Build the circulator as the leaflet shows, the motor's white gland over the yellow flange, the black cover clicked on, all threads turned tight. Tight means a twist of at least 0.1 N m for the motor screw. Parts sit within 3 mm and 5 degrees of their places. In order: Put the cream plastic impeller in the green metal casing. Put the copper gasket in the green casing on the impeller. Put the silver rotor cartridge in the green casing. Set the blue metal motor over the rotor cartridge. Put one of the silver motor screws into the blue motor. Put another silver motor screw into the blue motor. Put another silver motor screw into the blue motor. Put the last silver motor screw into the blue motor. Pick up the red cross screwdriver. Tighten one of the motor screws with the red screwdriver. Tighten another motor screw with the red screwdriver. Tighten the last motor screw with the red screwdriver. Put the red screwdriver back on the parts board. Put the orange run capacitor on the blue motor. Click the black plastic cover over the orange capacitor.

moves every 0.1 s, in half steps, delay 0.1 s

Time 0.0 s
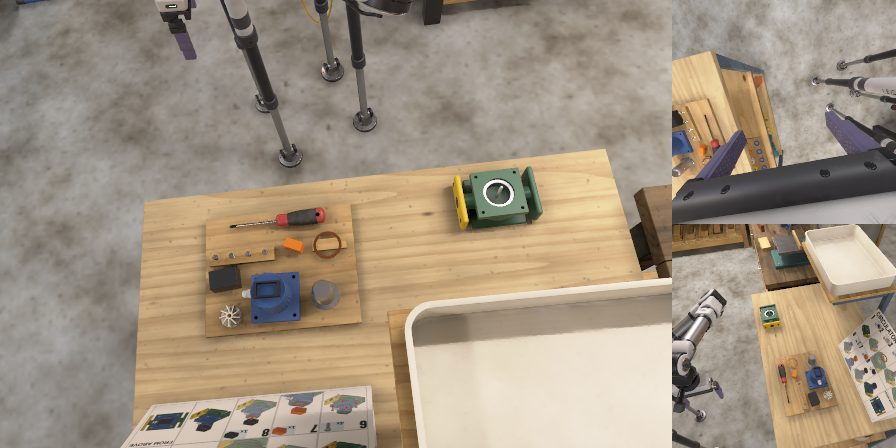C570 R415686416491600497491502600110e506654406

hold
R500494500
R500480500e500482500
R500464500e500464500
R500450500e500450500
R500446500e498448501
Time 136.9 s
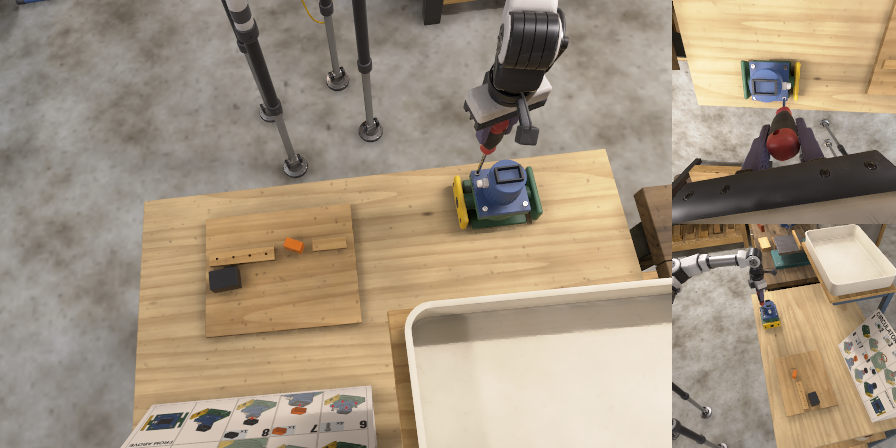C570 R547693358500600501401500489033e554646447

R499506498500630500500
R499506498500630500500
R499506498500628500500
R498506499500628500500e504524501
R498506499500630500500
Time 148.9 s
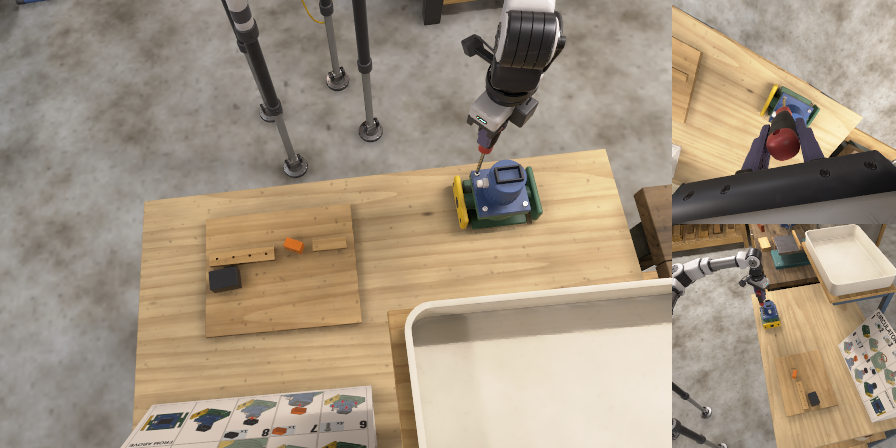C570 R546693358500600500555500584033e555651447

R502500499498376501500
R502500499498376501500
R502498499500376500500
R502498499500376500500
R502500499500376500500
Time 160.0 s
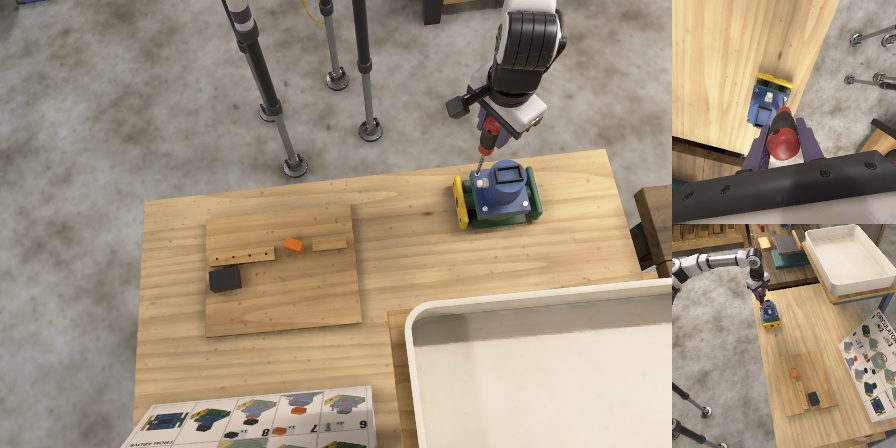C570 R547693358501600500426500567033e553644448

R501500502500376500500e496486501
R501498502500376500500e499498498
R500498500500376500500
R500500500498376501500
R501500502498376501500
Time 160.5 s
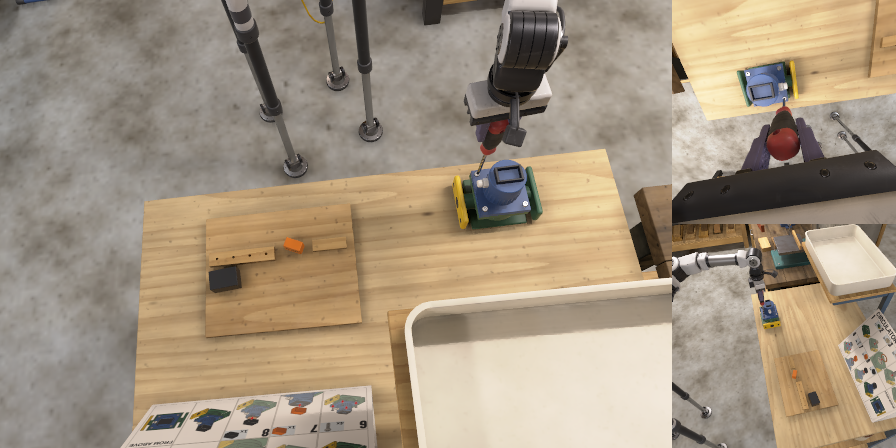C570 R547693358501600501406501465033e552640448

R499500502498376501500
R499498502501376502500
R498500501501376502500e494482500
R500498500500376500500e496490501
R500500500500376500500e502508501
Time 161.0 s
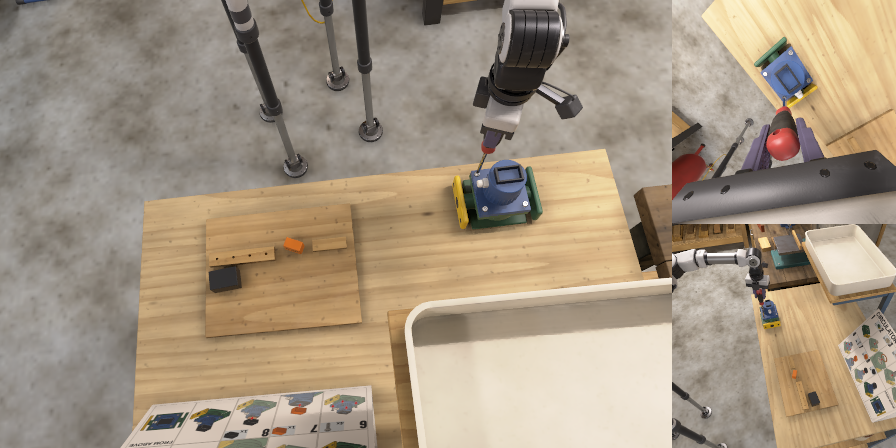C570 R547693358499600501488500401033e551636449

R498500501500376500500
R498502501500384500500
R500506500500424500500
R500510500
R500510500500494500500
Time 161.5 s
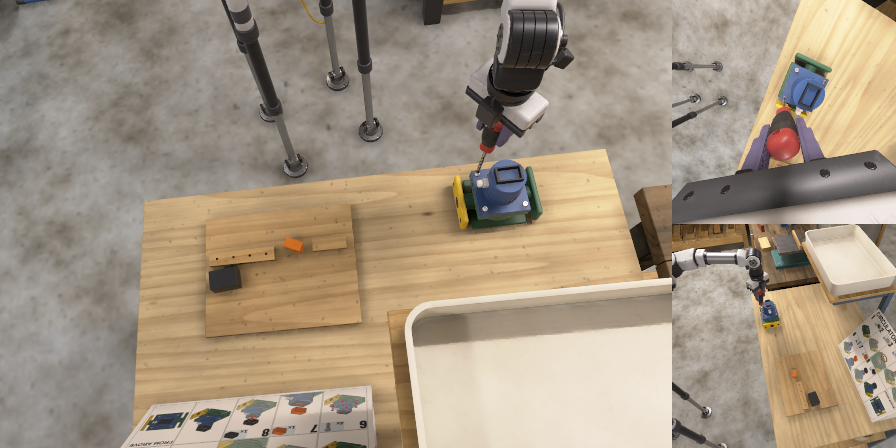C570 R547694358500600500569500427033e550634449

hold
hold
hold
R500506500501550502500e508522500
R502506501502600501500
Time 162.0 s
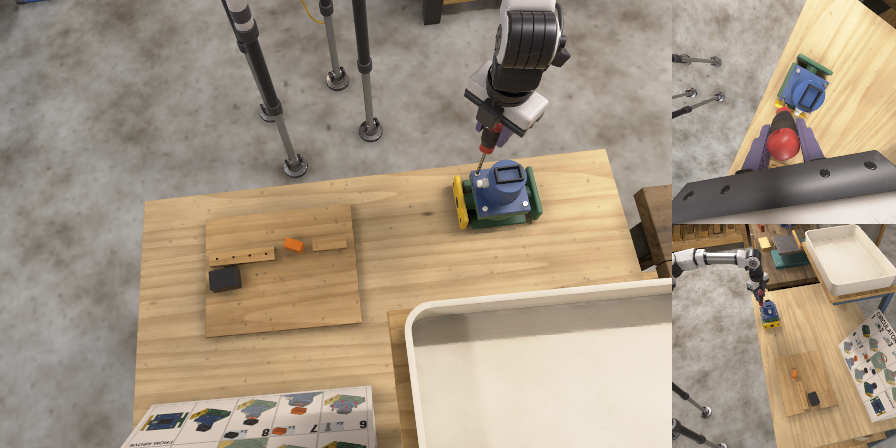C570 R547694358500600500568500427033e551635449

R502506499502628499500
R502506499502630499500
R502506499500630500500
R502506499500628500500
R502506499500628500500
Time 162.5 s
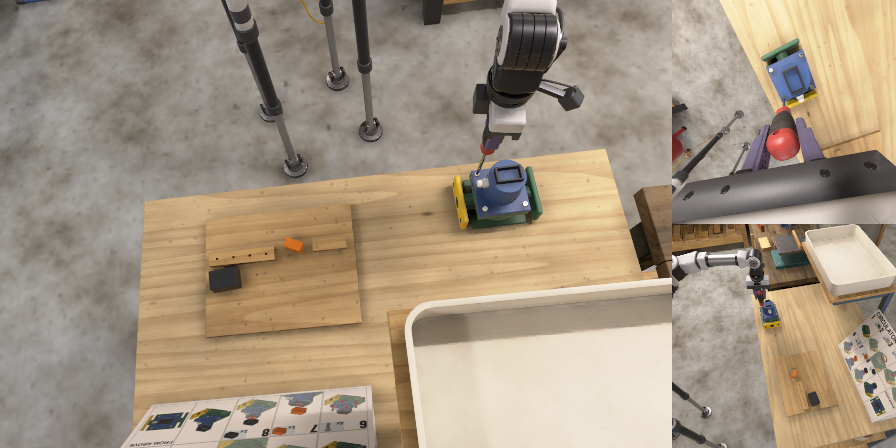C570 R547694358500600501467501406033e553642448

R501506498500630500500
R501506498500630500500
R501506498500630500500
R499506498500630500500
R499508498498630501500
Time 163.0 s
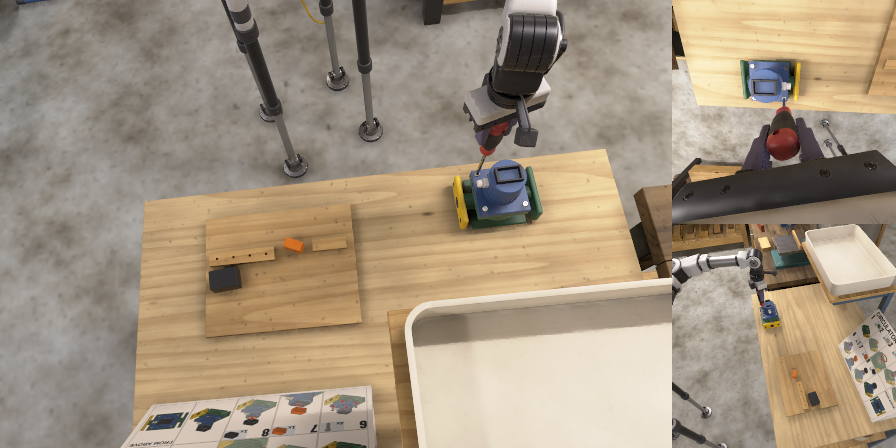C570 R547694358500600501401500488033e554646447

R499508498498630501500
R499508498498628501500
R499508496500628500500
R499508496500630500500
R499508498501630502500e504528501
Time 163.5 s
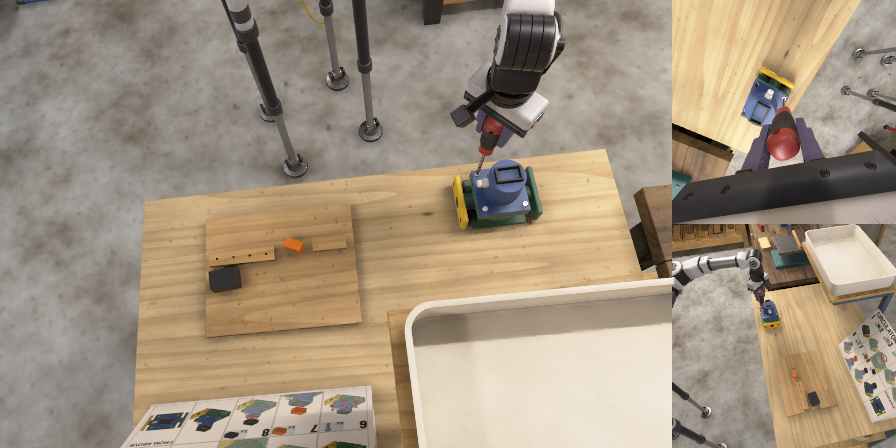C570 R547694358501600501446500584033e554650447

R499508498499630502500
R498508499499630502500
R498508499499630502500
R498508499501630502500e500492508
R498508499501622502500e500488506
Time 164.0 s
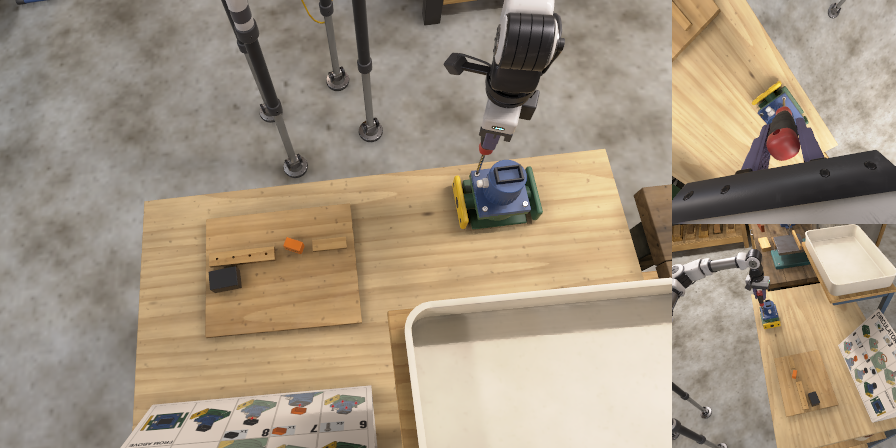C570 R547694358501600500551500586033e555652447

R500500500500500500500e500500500
hold
hold
hold
hold
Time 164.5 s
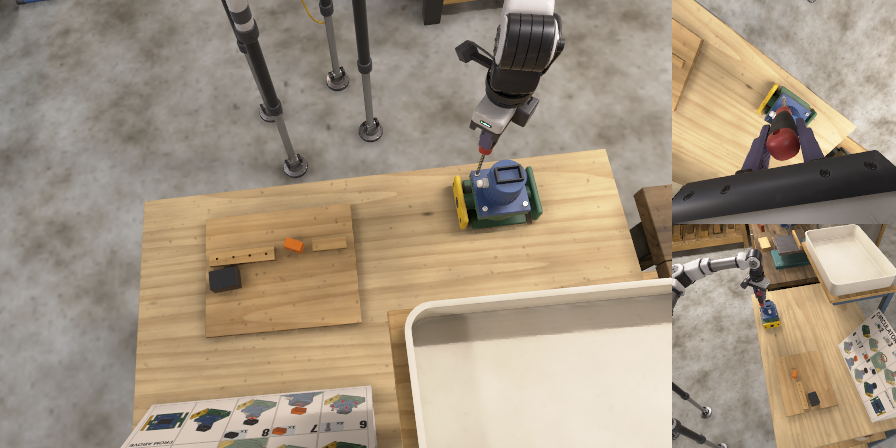C570 R547694358501600500560499580033e555652447

R500500500500498500500
R500496500500486500500
R500490500500468500500
R502490499500434500500
R502488499500406500500
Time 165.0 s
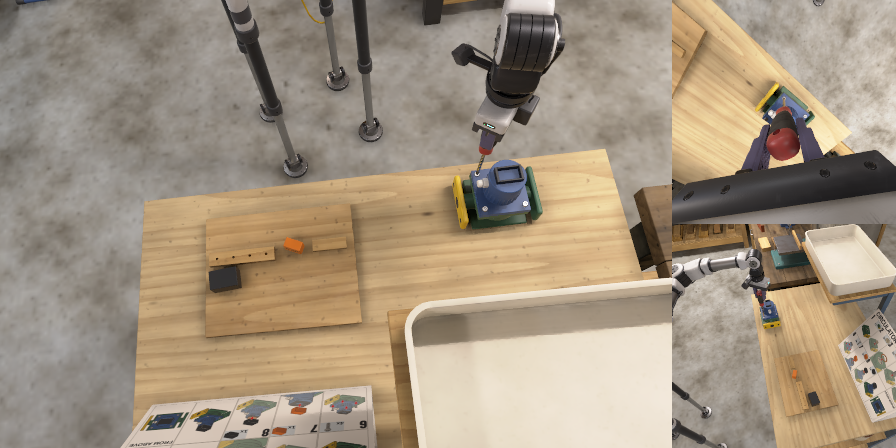C570 R547694358501600500541499591033e555652447

R500488500498390501500
R500488500498386501500
R500488500500386500500
R500498500500388500500
R500502500500388500500
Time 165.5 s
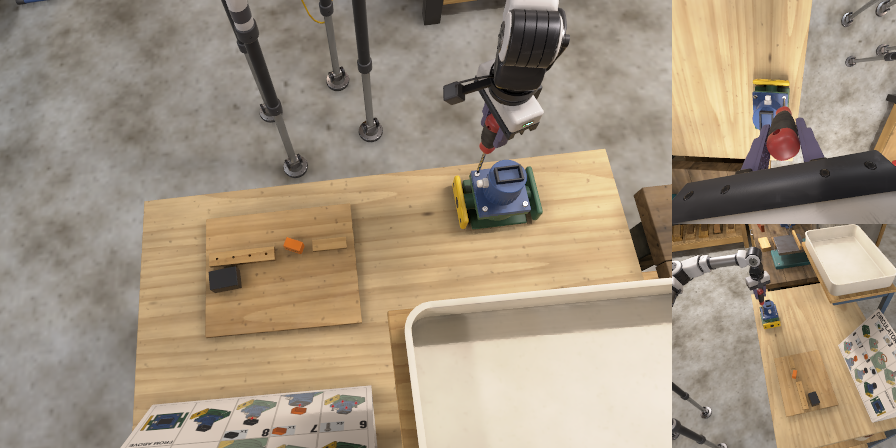C570 R547693358500600501447499585033e554647447

R500500500500388500500
R501500502500388500500
R502500501498388501500
R502498501498388501500
R501498502500388500500
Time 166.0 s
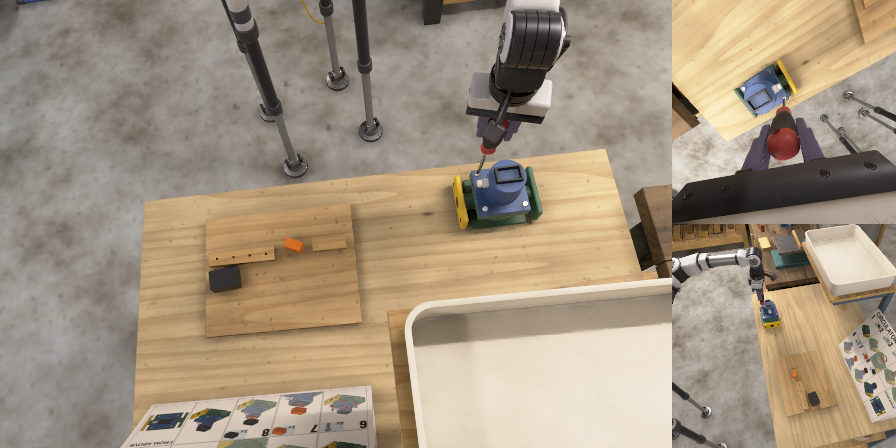C570 R547693358500600500400500503033e553643448

R500500500500388500500
R500498500500388500500
R501498502498388501500
R501498502498388501500
R499500502500388500500
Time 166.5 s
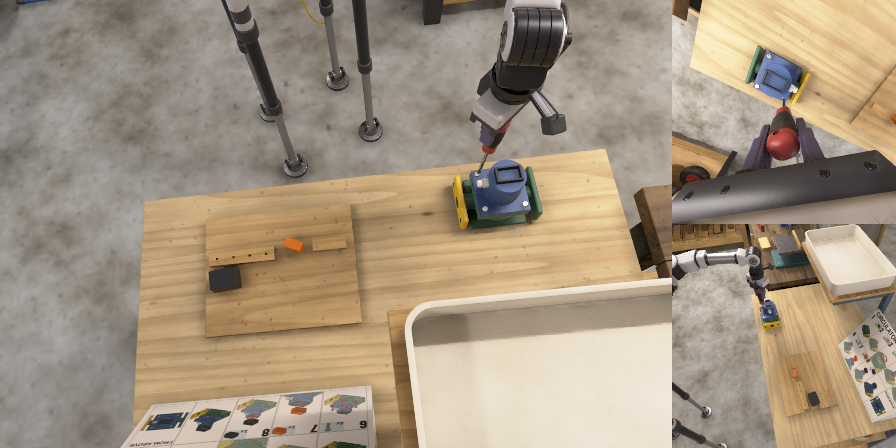C570 R547692358499600500443499418033e551637449

R498498501501388502500e496488501
R498498499500388500500e502508501
R500498500498388501500
R500500500500388500500e502506501
R500498500500394500500e502506501
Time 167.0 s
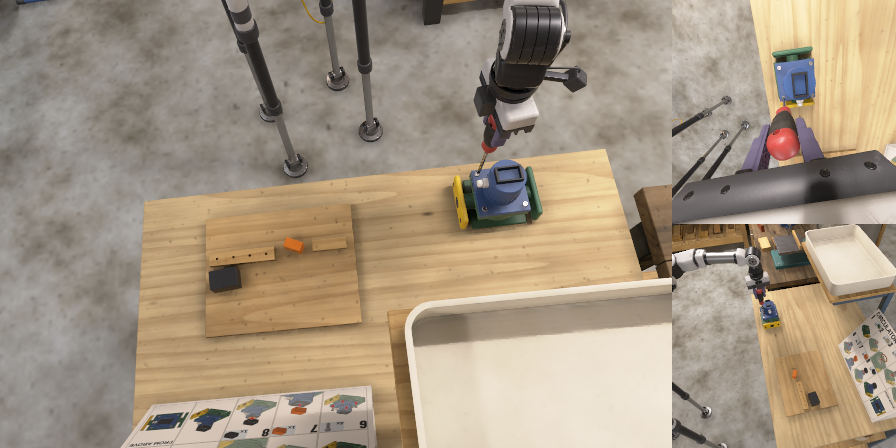C570 R547692358500600499537499407033e551636450

R498500501500432500500
R498500501500472500500
hold
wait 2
R500502500
R498504501
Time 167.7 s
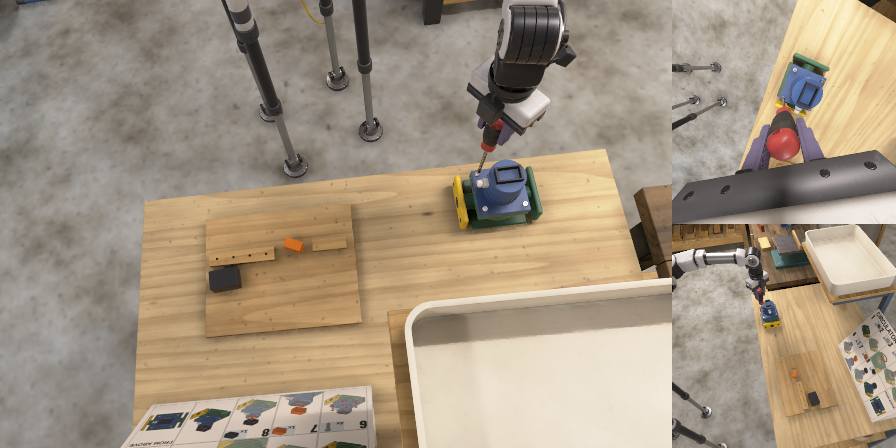C570 R547692358500600499563499423033e551637450

R498508501
R498510501
R500508500
R499506498
hold
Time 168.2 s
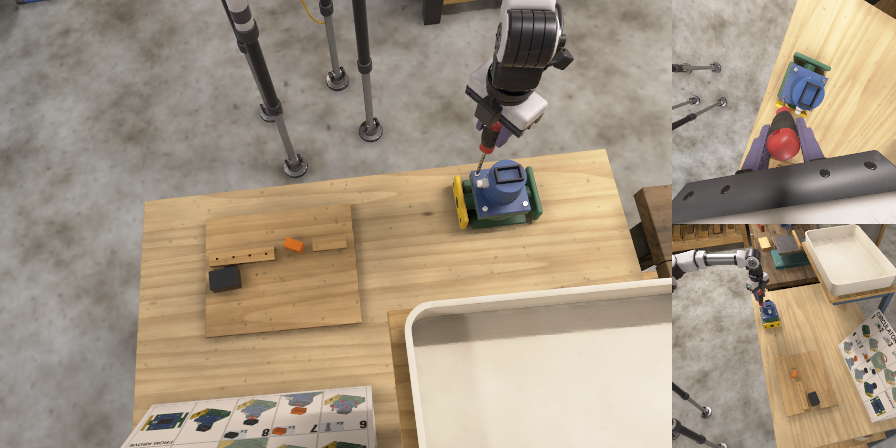C570 R547694358500600499563500423033e552637449

R499504498500500500500
hold
hold
R500504500500550500500
R500504500500598500500
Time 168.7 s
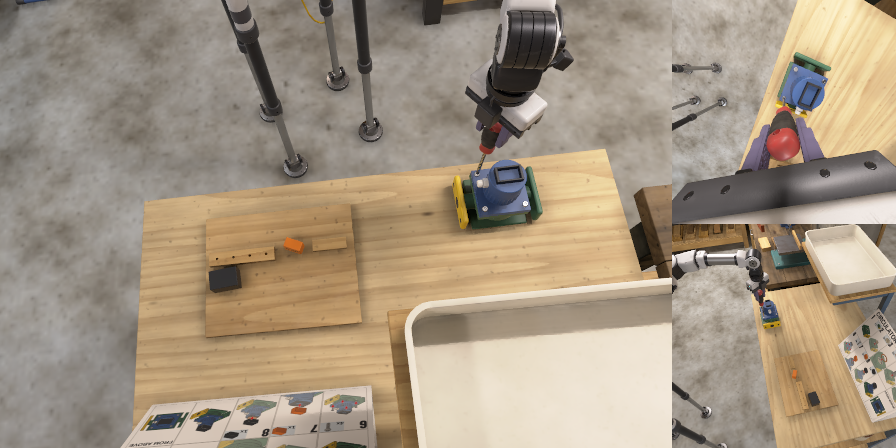C570 R547694358500600500554500416033e552638449

R500504500500626500500
R502504499500628500500
R502504499500628500500
R500502500500628500500
R500502500500628500500
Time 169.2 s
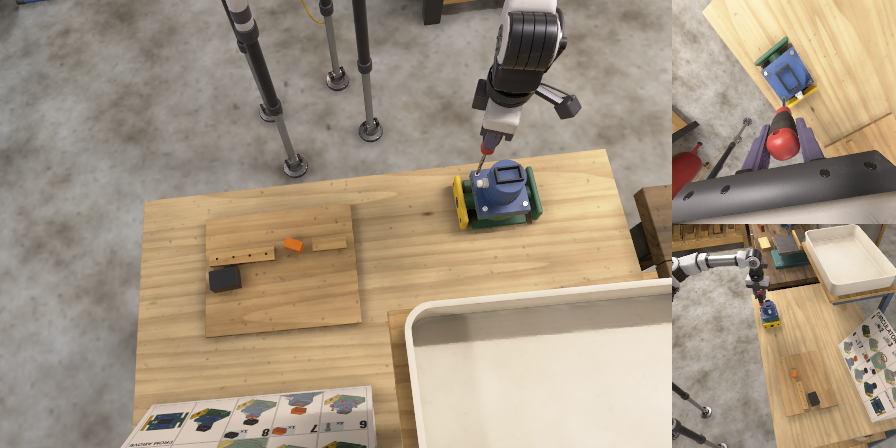C570 R547694358500600500450500414033e553644449

R500502500500624500500
R500502500500596500500e505524496
R500500500500468500500
hold
hold
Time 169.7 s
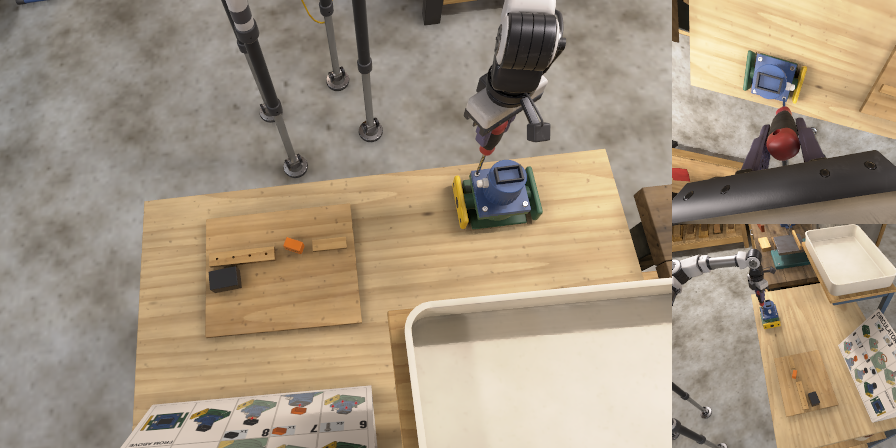C570 R547694358500600501425501433033e554646448

hold
hold
R500500500500506500500
R500498500500516500500
R500494500500514500500
R500490500
